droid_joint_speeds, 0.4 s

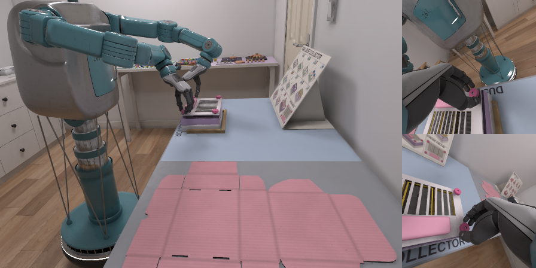R joints 84 19 -99 103 45 -103 127, 487 -100 94, 1 0 -100, 74 -67 0, 23, tips 15 27 124, 24 65 125, 6 66 125. L joints 88 13 -100 52 124 -90 -117, 489 97 94, 1 0 -100, 88 47 0, 24, tips 16 -27 125, 24 -65 126, 6 -66 125. Torso joints 299. Base. Camera 683 -1117 418, -12 91 -39, 99 11 -6

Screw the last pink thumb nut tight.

[0.19, 0.55, -0.25, 0.44, -0.34, 1.17, -1.35, 0.72, 0.000, -0.003, 0.000, 0.000, 0.003, 0.000, 0.001, 0.005, 0.000, 0.01, 0.67, -0.01, 0.95, -0.03, 1.21, 1.60, 0.69, 0.000, 0.004, 0.000, 0.000, -0.004, 0.000, 0.000, -0.006, 0.000, 0.001, 0.000, 0.000, 0.000]
